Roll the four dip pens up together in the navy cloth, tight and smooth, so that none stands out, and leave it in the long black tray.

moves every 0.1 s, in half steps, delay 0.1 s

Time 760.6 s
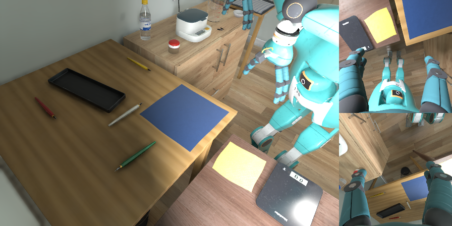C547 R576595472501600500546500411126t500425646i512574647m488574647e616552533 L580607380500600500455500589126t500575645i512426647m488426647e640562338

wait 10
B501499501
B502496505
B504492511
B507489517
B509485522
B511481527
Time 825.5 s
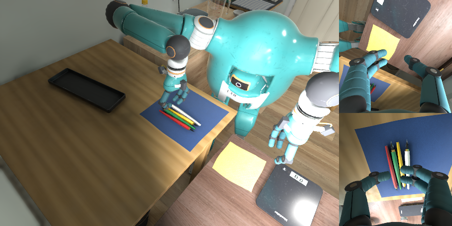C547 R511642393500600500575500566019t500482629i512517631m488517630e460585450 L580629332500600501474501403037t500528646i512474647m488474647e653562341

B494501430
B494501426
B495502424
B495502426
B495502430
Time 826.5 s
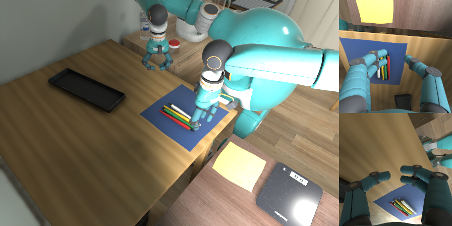C547 R497642444500600500597500525019t500482629i512517631m488517630e477585517 L531628359501600501434501425037t500528646i512474647m488474647e601562334

hold
hold
hold
hold
hold
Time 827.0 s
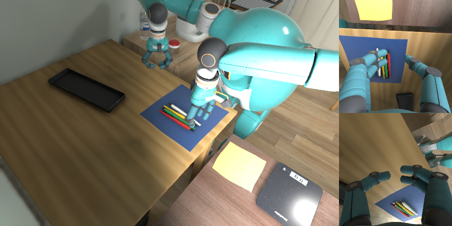C547 R497642445500600500597500524019t500482629i512517631m488517630e478585518 L530628359501600501433501426037t500528646i512474647m488474647e600562334

Rt500499502i500501502m500502502
Rt500490510i500510509m500511510
Rt500472517i500530517m500530517
Rt500455515i500546515m500546515
Rt500458507i500542507m500541507
Rt500470499
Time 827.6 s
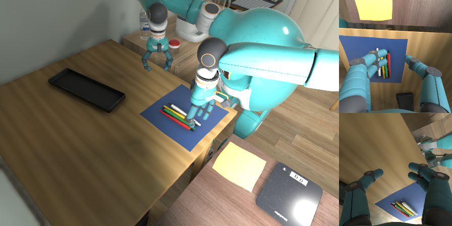C547 R497642445500600500597500524089t500447648i512553649m488553649e478585518 L530628359501600501433501426037t500528646i512474647m488474647e600562334

Rt500485497i500514497m500514497
Rm500508498
Rm500505499
R499500498t500504501i500496500m500496500
R498500488500496500500t500515500i500488500m500487500 L500502500
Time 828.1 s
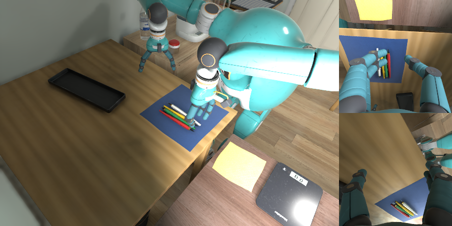C547 R497642445500600500597500524126t500426645i512573647m488574646e478585518 L530628359501600501433501426037t500528646i512474647m488474647e600562334

R498500475500492500500t500513500i500488500 L499506498
R494500451500484500500t500510499i500489499m500489499 L499512496
R491500431500478500500t500505500i500489500m500489500 L499518496
R489500419500474500500t500505500i500488500m500488500 L499520496
R488500415500472500500t500505500i500488500m500487500 L499520496
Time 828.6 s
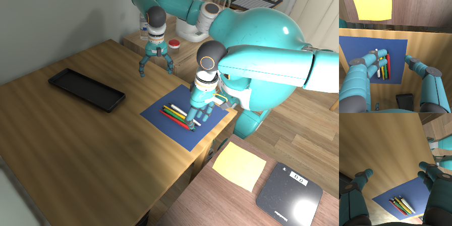C547 R495642433500600500593499537096t500442646i512555647m488555646e472589503 L530631359501600500433501426037t500528646i512474647m488474647e599563333

R490500415500472500500t500506500i500488500m500488500 L497520497
R489500413500472500500t500507500i500488500m500488500 L497522497500498500500
R489498413500474500500t500508500i500488500m500488500e500506413 L498522494
R488500415498474501500t500509500i500488500m500488500e506502418 L498520494
R488500415498472501500t500509500i500488500m500488500 L499520496
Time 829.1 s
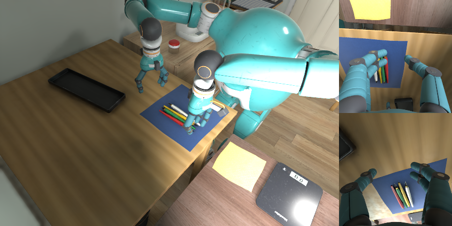C547 R492642410501600502581498559069t500451646i512537647m488537647e471592479 L529637358501600500434501425037t500528646i512474647m488474647e598566332

R489502417498472501500t500509500i500495500m500495500 L499522496
R491506431498478501500t500510500i500495500m500495500 L499524496
R493512449500484500500t500512500i500497500 L499526498
R495522472500492500500t500508500i500499500m500499500 L498528501
R499526490498496501500t500508498i500492498m500492498 L498528501
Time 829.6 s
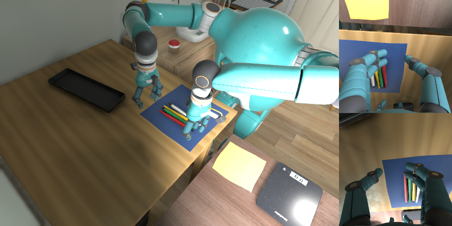C547 R490643392501600502567498574044t500466646i512528647m488528647e474595464 L529643357501600501434501425037t500528646i512474647m488474647e597569331

R499522498t500504500i500499500m500499500 L500522500
R500514500t500508498i500494499m500495499 L500514500
Rt500517495i500489497m500489497 L500506500
R500502500t500500501i500502501m500502501
Rt500495502
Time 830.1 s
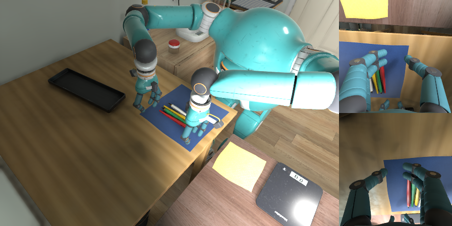C547 R490648391501600501566499575021t500481643i512519645m488519645e474596464 L529648357501600501434501425037t500528646i512474647m488474647e596570331

Ri500508502m500508502
R500502500 L500502500
R504514499 L497512499
R507526496 L495524498502500499500
R505530496 L494530496
